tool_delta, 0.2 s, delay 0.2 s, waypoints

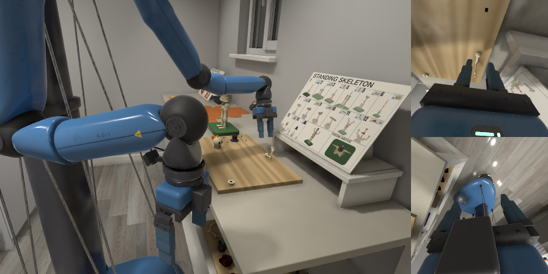R -33 328 349, -1 100 0, -49 0 -87, 94. L 276 357 992, 9 95 -31, 97 -1 24, 34. Base. Camera 466, 1 35 94, 100 -2 0

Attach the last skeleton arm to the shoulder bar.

R500500501500501499500 L492497522501499500500 B500501500
